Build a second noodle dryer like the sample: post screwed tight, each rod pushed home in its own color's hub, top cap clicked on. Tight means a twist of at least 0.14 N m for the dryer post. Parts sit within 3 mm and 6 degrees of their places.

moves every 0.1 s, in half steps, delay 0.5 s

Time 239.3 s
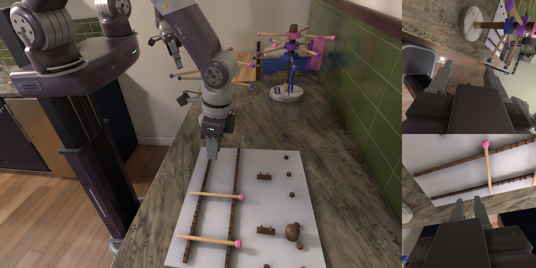C535 R496602363485599506474502404023e465491376 L467579509528565429502426433066e448472546

hold
hold
hold
hold
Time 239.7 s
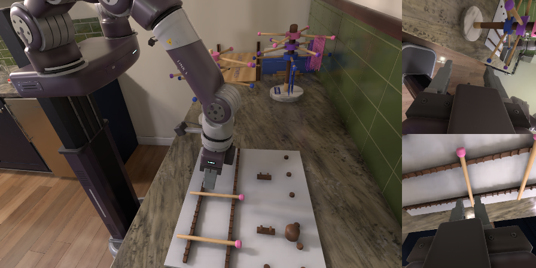C535 R493611353481598505479501402023e466500371 L467579508528565429502426433066e448472546

R498516501
R498532501
R497544499
R497546499
R496538500
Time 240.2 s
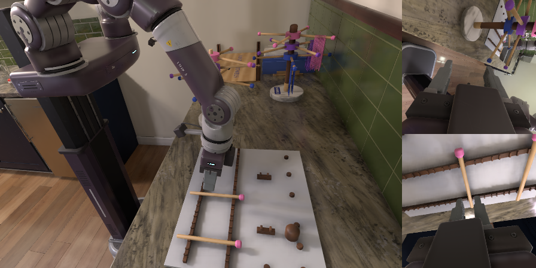C535 R493611353481598504479500402023e466500371 L467579508528565429502426433066e448472546

R498522501
R498510501
hold
hold
